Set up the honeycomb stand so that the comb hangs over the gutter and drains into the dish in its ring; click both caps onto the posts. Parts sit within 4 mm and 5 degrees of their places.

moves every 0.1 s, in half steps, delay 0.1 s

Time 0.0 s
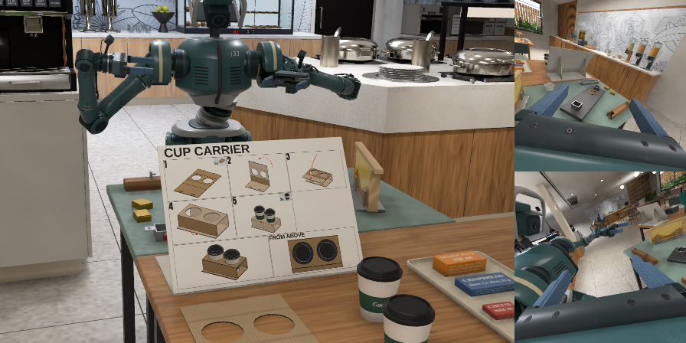C517 R415571778598507517515518403110e354627815 L520583756458507409409499542110e593597859

hold
B503498501
B510494505
B520488510
B529482515
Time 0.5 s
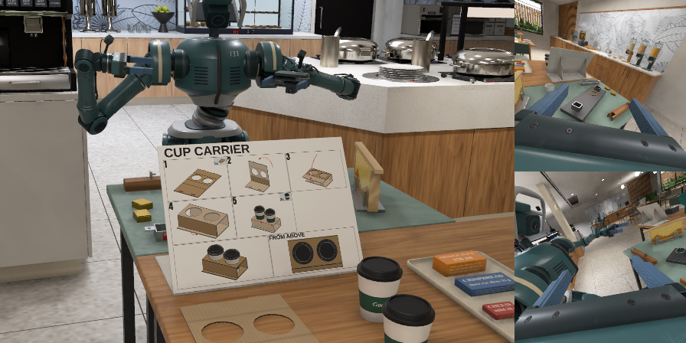C517 R415571773598507518517518403110e353627808 L520582752460507409409499540110e591597856

B538476519
B545472523
B550470526
B553468527
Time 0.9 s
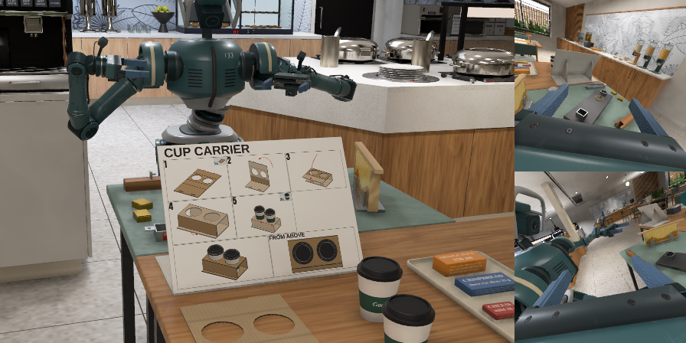C517 R414571748597507525523518404110e351627780 L521583735466507406406499534110e585597844

B554467528
B554467528
B552469526
B548471524
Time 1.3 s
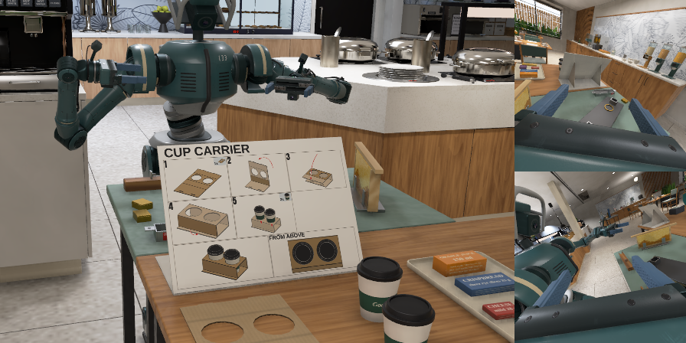C517 R416571718594507533532518407110e350627744 L524583714474507404403499526110e578597828

B542475522
B535479518
B526484513
B516490509
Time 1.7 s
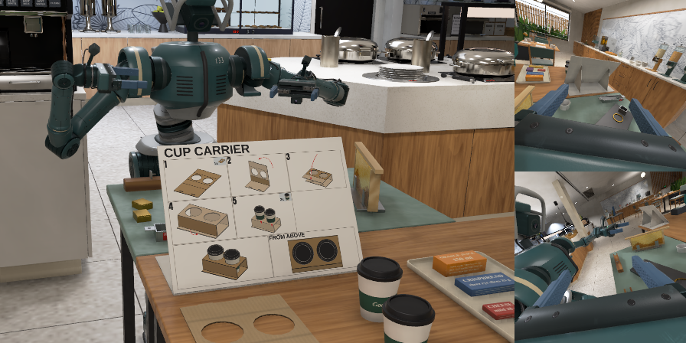C517 R419572698592507539537518409110e352627721 L527583700479508402402499521110e575597817

B507496504
hold
B500500500
B501499501
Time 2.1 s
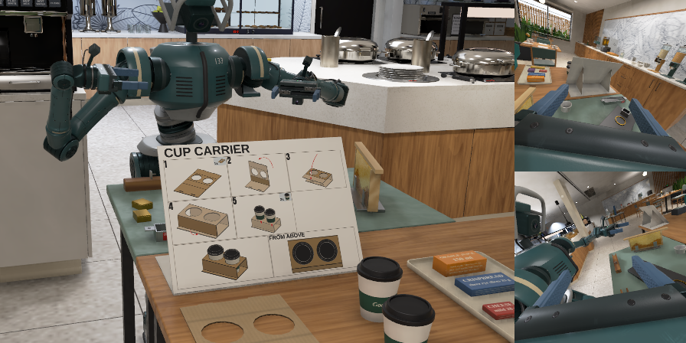C517 R420571696592507539537518409110e352627718 L528582699480507402402499520110e574597816

B503498501
B504497502
B505497502
B505497503
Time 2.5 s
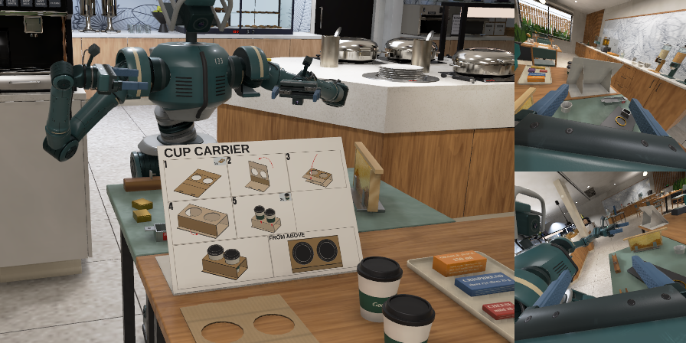C517 R420571694592507540538518409110e352627716 L528583698481507402402499519110e574597815

B506496503
B506496503
B506496503
B507495504
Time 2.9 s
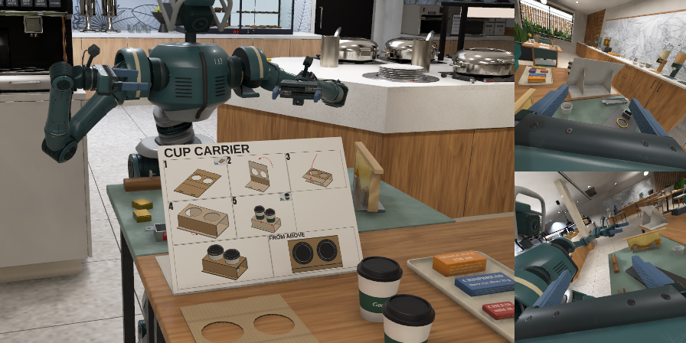C517 R421571691591507540539518410110e353627712 L528583695481507402402499518110e574597813

B508495504
B508495504
B508495504
B509495505
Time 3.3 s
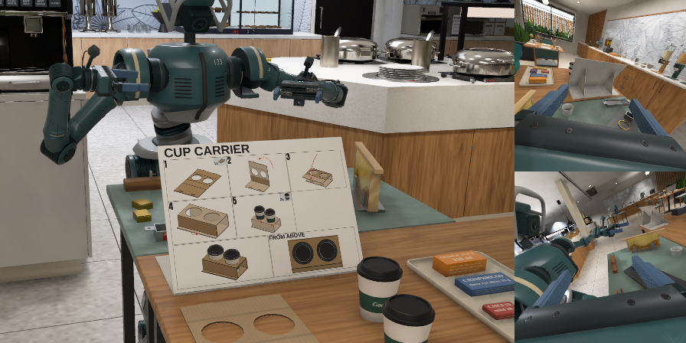C517 R422571687591507542540518410110e353627707 L529583693483507402402499517110e573597811

B509494505
B509494504
B509494504
B509495505
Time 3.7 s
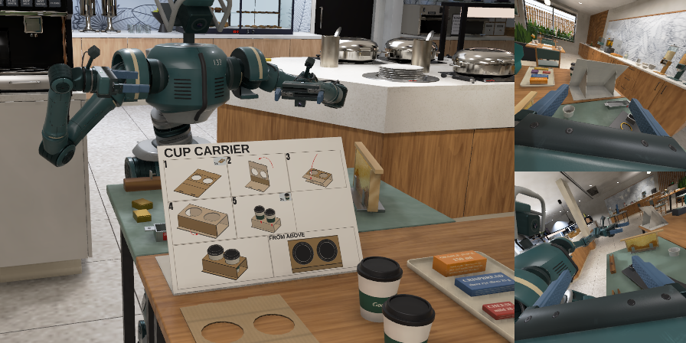C517 R423571681590507543541518411110e354627701 L530583689484507402401499516110e572597808

B509495505
B509494505
B508494504
B508495504
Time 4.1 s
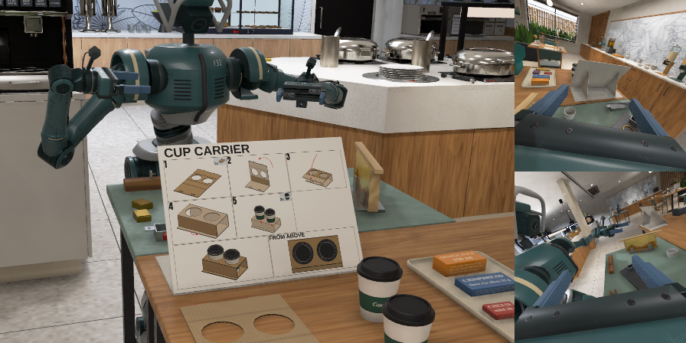C517 R424571677589507544542518411110e355627695 L531583686486507401401499514110e571597805

B508495504
B508495504
B507496504
B506496503
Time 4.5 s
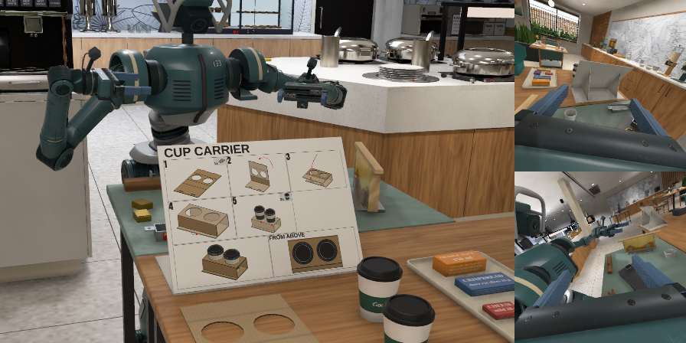C517 R425571672589507545543518412110e356627690 L532583683487507401401499513110e571597803

B506496503
B506496503
B505497503
B504498502
